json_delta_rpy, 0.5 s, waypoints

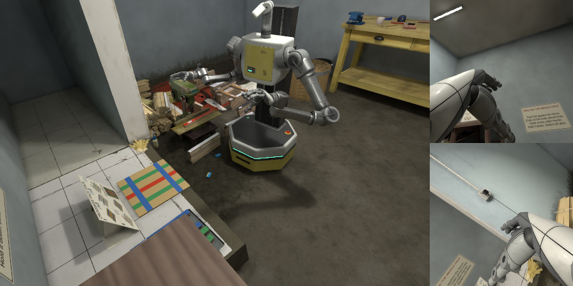R 346 -571 468, 97 25 4, 25 -97 2, 104, tips 9 -10 133, 25 112 135, 7 113 135, -11 113 131. L 581 224 602, 86 -42 -28, -39 -20 -90, 104, tips 9 10 133, 25 -112 135, 6 -113 135, -11 -113 131. Base. Camera 1441 809 1159, -58 -54 -61, -65 75 -5

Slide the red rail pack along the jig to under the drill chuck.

{"right": {"position": {"x": -0.1, "y": 0.0, "z": 0.1}}, "left": {"position": {"x": 73.8, "y": 39.2, "z": -132.7}, "rotation": {"roll": -31.6, "pitch": 36.0, "yaw": 2.3}, "thumb": {"thumb_x": 0.0, "thumb_y": -0.1, "thumb_z": 0.0}, "index": {"index_x": 0.1, "index_y": 0.0, "index_z": 0.0}, "middle": {"middle_x": 0.0, "middle_y": 0.1, "middle_z": 0.0}}}
